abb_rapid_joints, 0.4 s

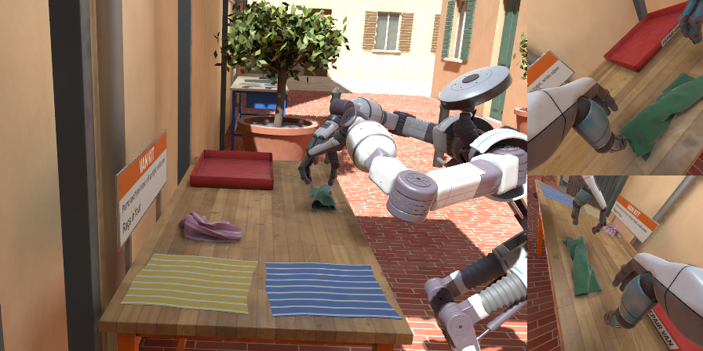R joints 117 78 -67 122 96 -58 0, 654 -283 961, 9 10 -99, 71 69 13, 60, tips 21 18 153, 30 98 155, 6 98 155. L joints 120 41 -69 123 63 -89 58, 686 40 960, 0 1 -100, -95 31 0, 60, tips 22 -18 153, 30 -98 155, 5 -98 155. Torso joints 271. Base. Camera 881 1900 1459, 0 -97 -26, -100 -2 4
T_ROB_R: MoveAbsJ [116.5,78.1,-66.9,122.0,95.7,-57.9,0.2], vmax, fine, tool0;
T_ROB_R: g_MoveTo 59.5;
T_ROB_R: Set_thumb [20.7,18.3,153.2];
T_ROB_R: Set_index [29.9,98.2,154.6];
T_ROB_R: Set_middle [5.6,98.2,154.7];
T_ROB_L: MoveAbsJ [120.4,41.5,-68.6,122.5,62.7,-88.9,58.0], vmax, fine, tool0;
T_ROB_L: g_MoveTo 60.2;
T_ROB_L: Set_thumb [21.7,-17.8,153.3];
T_ROB_L: Set_index [30.0,-98.3,154.9];
T_ROB_L: Set_middle [5.4,-98.4,154.7];
Set_torso [270.9];
Set_base [0.0,0.0,0.0];

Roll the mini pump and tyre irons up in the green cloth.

T_ROB_R: MoveAbsJ [118.1,71.9,-67.6,128.7,78.4,-65.6,29.5], vmax, fine, tool0;
T_ROB_R: g_MoveTo 59.6;
T_ROB_R: Set_thumb [20.9,18.0,153.2];
T_ROB_R: Set_index [29.9,98.4,154.6];
T_ROB_R: Set_middle [5.7,98.3,154.7];
T_ROB_L: MoveAbsJ [118.9,40.0,-69.2,122.4,61.7,-86.6,55.6], vmax, fine, tool0;
T_ROB_L: g_MoveTo 60.6;
T_ROB_L: Set_thumb [21.8,-17.5,153.3];
T_ROB_L: Set_index [30.0,-98.6,154.9];
T_ROB_L: Set_middle [5.4,-98.5,154.6];
